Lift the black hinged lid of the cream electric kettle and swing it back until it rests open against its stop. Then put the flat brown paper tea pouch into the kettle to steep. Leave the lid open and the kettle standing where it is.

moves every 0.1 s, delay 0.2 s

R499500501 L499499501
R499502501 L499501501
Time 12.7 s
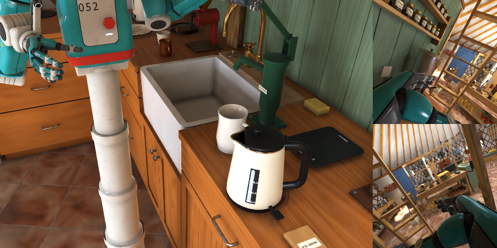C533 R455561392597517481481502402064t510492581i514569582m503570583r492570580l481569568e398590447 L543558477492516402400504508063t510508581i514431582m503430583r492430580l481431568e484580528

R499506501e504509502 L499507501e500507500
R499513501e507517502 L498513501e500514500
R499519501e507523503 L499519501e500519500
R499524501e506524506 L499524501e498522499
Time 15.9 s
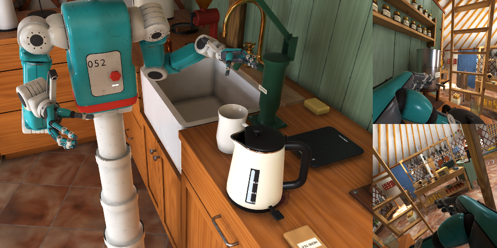C533 R455597392597518481481503402064t510492581i514569582m503570583r492570580l481569568e406628450 L544600467511536408410544506063t510508581i514431582m503430583r492430580l481431568e482621521

L500506487509498484500
R499500502 L500506486509497484500
L500505484508497485500
L500504483508497485500
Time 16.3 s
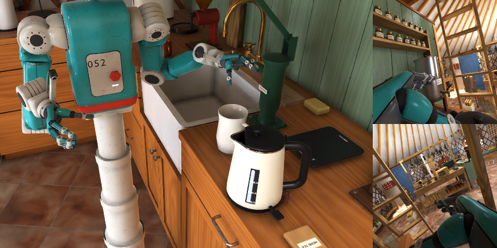C533 R455597392597518481481503402064t510492581i514569582m503570583r492570580l481569568e406628450 L544603461524544413423563510063t510508581i514431582m503430583r492430580l481431568e481623517

L500503482508497484500
L500503482508498484500
L500503482508498484500
L500503482508497484500
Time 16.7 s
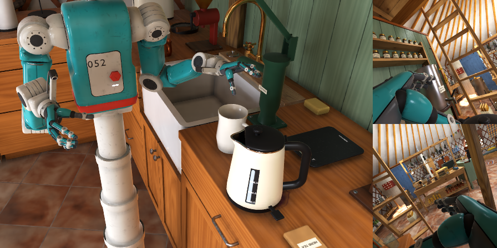C533 R455597392597517481481503402064t510492581i514569582m503570583r492570580l481569568e406628450 L545605453539546420439578515063t510508581i514431582m503430583r492430580l481431568e481626511

L500503482508497485500
L501504482508497485500
L502506482508498485500
L503510482507498487500
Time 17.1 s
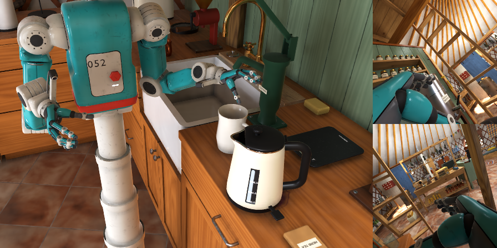C533 R455597392597517481481503402064t510492581i514569582m503570583r492570580l481569568e406628450 L545606445552545427457587523063t510508581i514431582m503430583r492430580l481431568e482628506

L505513483506498490500
L506516487503499494500
L506516492
L504510497500500500500
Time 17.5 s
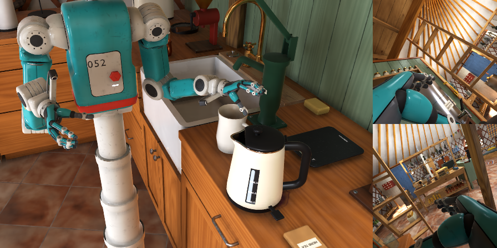C533 R455597392597517481481503402064t510492581i514569582m503570583r492570580l481569568e406628451 L548611438562541433472591530063t510508581i514431582m503430583r492430580l481431568e485629502

hold
hold
hold
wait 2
L498499501
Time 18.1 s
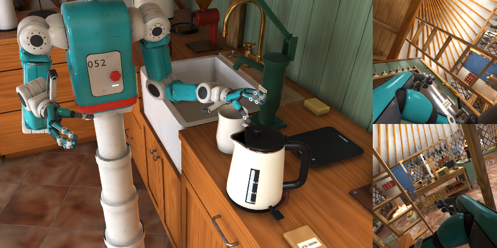C533 R455597392597517481481503402064t510492581i514569582m503570583r492570580l481569568e406628451 L549615436562541433473591531063t510508581i514431582m503430583r492430580l481431568e487629502

hold
L499499502
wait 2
L500503498500499499500
L501508496500498499500
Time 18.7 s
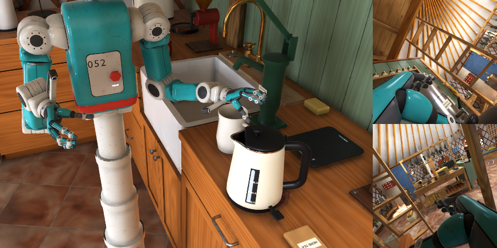C533 R455597392597517481481503402064t510492581i514569582m503570583r492570580l481569568e406628451 L549615436562541433473591531063t510508581i514431582m503430583r492430580l481431568e487629502

L502509495
L503508496
L503507497
L504505497
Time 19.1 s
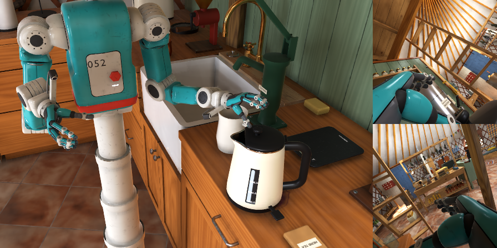C533 R455597392597517481481503402064t510492581i514569582m503570583r492570580l481569568e406628451 L550618434564540434473591530063t510508581i514431582m503430583r492430580l481431568e487629501

L504503496
L504501496
L502500498
hold
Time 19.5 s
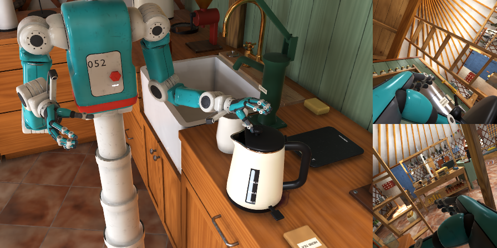C533 R455597392597517481481503402064t510492581i514569582m503570583r492570580l481569568e406628451 L552620432564541434473591530063t510508581i514431582m503430583r492430580l481431568e490629500

L500499501500500501500
L501497501499499502500
L503494501498498505500
L504492501497497508500t500498501
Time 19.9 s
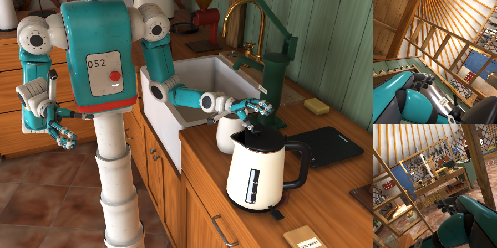C533 R455597392597517481481503402064t510492581i514569582m503570583r492570580l481569568e406628451 L553620432563541434472591530063t510509581i514431582m503430583r492430580l481431568e490629499

L506489501497496510500
L508487501497495512500
L511486502496494514500t500497501
L513487502496493515500t500497501e500496466
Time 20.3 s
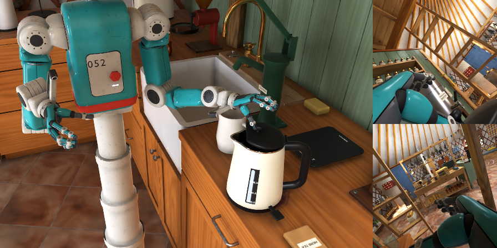C533 R455597392597517481481503402064t510492581i514569582m503570583r492570580l481569568e406628450 L555616432561547436459588525063t510509581i514431582m503430583r492430580l481431568e487630492

L514487502497492517500t500496501e506494469
L516488502498491517500e512492472
L518489501499491517500e517491475
L519490501499491517500e522490479
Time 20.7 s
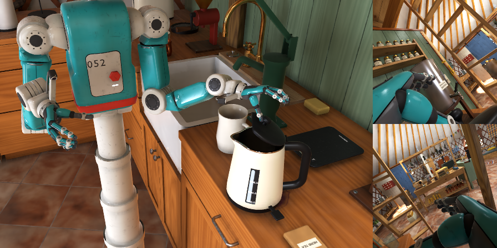C533 R455597392597517481481503402064t510492581i514569582m503570583r492570580l481569568e406628451 L560611432555558440437576516063t509508581i514431582m503430583r492430580l481431568e487629478

L520492501500490516500e525489483
L520493500501490516500e527487487
L520495500502491515500e527486490
L519497500502492514500t501499500e526485492
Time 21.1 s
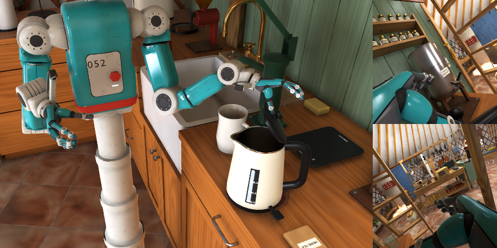C533 R455597392597517481481503402064t510492581i514569582m503570583r492570580l481569568e406628450 L568608432547570447419558506063t509507581i514431582m503430583r492430580l481431568e495624470

L517499500503492513500t502499500e524485495
L515500500503493511500t502499500e522486497
L512500500503495509500e517487496
L510501500502496508500
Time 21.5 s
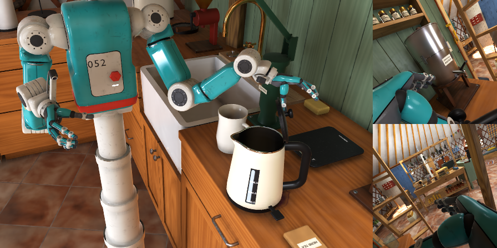C533 R455597392597517481481503402064t510492581i514569582m503570583r492570580l481569568e406628451 L576607432537581455408540497063t509508581i514431582m503430583r492430580l481431568e506618466

L509501499502497507500
L507501499502498507500t503497501
L504501500
L501499501t503495501
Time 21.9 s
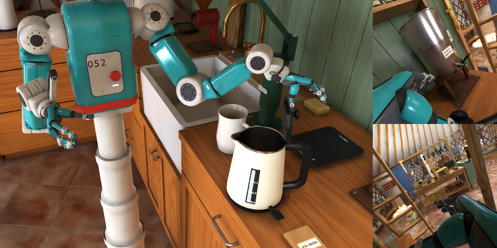C533 R455597392597517481481503402064t510492581i514569582m503570583r492570580l481569568e406628451 L581608432529587460404529494063t509509581i514431582m503430583r492430580l481431568e512613464

L498497503499500498500t503495501
L497493504499500496500
L496488507499500496500
L497483510499500497500
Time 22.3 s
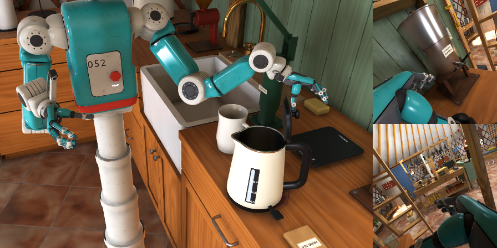C533 R455597392597517481481503402064t510492581i514569582m503570583r492570580l481569568e406628451 L581607432528587460404528494063t511507581i514431582m503430583r492430580l481431568e514612464

L497481512t499502500
L497482512t498503500
L497485510
L497489507
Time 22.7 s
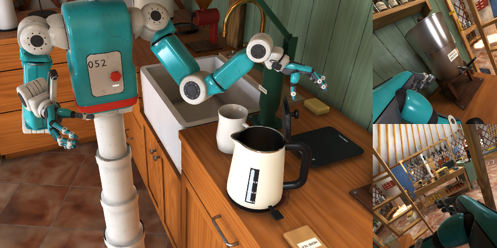C533 R455597392597518481481503402064t510492581i514569582m503570583r492570580l481569568e406628451 L580601436531586459405531493063t512506581i514431582m503430583r492430580l481431568e514612464

hold
hold
L499499501
hold
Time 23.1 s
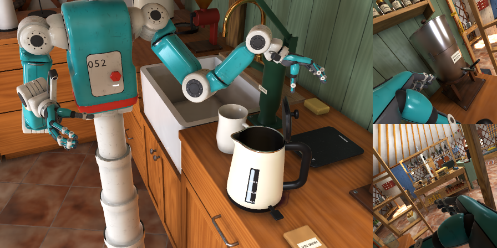C533 R455597392597518481481503402064t510492581i514569582m503570583r492570580l481569568e406628451 L580597438531586459405531493063t510508581i514431582m503430583r492430580l481431568e516610464

L497498500t500495501i500504501m500506500r500506500l500504502
L490495492t500488501i500512501m500512500r500512500l500509504
L482493482501499499500t500487500i500513500m500512500r500512500
L481491470504498498500t500489500i500510500m500511500r500511500l500507502
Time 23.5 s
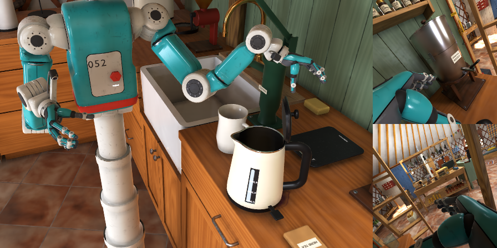C533 R455597392597518481481502402064t510492581i514569582m503570583r492570580l481569568e406628451 L580597437531586459405531493062t510505582i514433583m503433583r492433580l481433569e516610464

L484490460506497496500t499497500i500503500m500505500r500505500l500506501
L489490455507497495500t500494500i500503500m500502500r500503500
L491490454507496495500t501480496i500510498m500504499r500501500e499478481
L493491455507496495500t500492499i500503499m500503499e503474483
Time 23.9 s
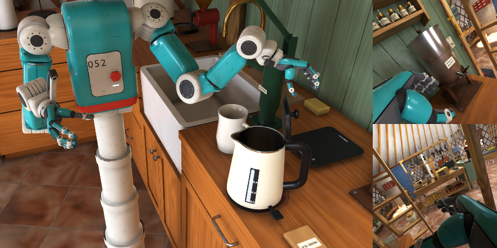C533 R455597392597518481481503402064t510492581i514569582m503570583r492570580l481569568e406628451 L573594423536587466407535492038t510494582i514445583m503445583r492445580l481443572e513608458

L494492457508496495500t500504500i500499500m500501500e501468481
L494492461507496495500e500464481
L494493467506497496500e499460483
L496495475505497497500i500499500
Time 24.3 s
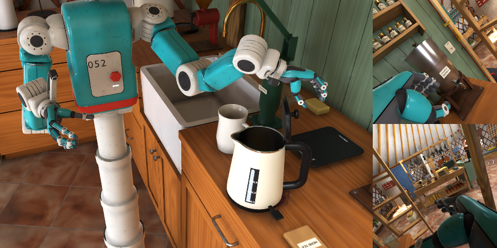C533 R455597392597518481481503402064t510492581i514569582m503570583r492570580l481569568e406628451 L571590404544587478410543491028t510487582i514448582m503448582r492446580l481445572e512597450

L497496481504498497500
L496498491
hold
hold
